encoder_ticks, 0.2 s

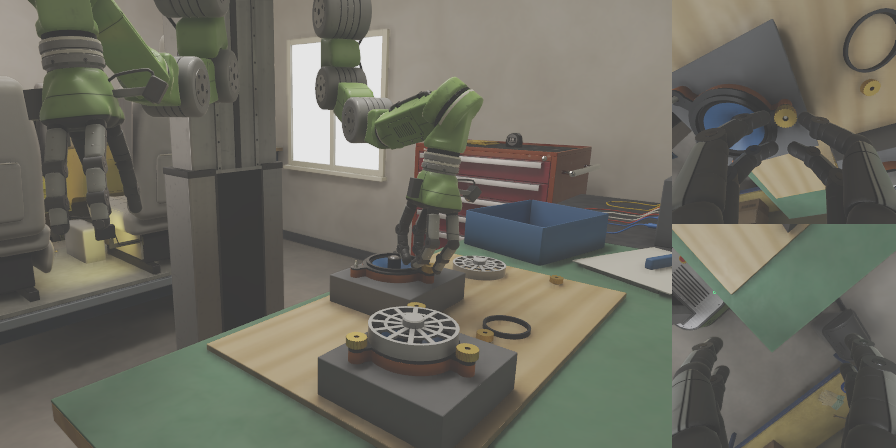R joints 53 -24 93 48 128 148 108, 357 -503 235, 15 2 -99, 78 -61 11, 126, tips 18 -74 147, 18 74 147, -18 74 147, -18 -74 147. L joints -26 0 54 48 56 -128 -130, 481 -45 100, -8 -15 -98, 91 -40 -1, 29, tips 18 22 147, 18 -23 146, -18 -14 144, -18 12 144. Torso joints 771. Base. Camera 907 -726 351, -65 72 -23, 74 67 1
2646,1775,3109,2595,3507,3732,3282,126,18,-74,147,18,74,147,-18,74,147,-18,-74,147,1755,2053,2659,2595,2681,596,564,29,18,22,147,18,-23,146,-18,-14,144,-18,12,144,771,0,0,2048

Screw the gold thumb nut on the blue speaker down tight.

2646,1776,3108,2595,3507,3731,3283,126,18,-74,147,18,74,147,-18,74,147,-18,-74,147,1749,1998,2705,2609,2608,685,855,29,18,23,146,18,-22,146,-18,-22,146,-18,21,146,771,0,0,2048
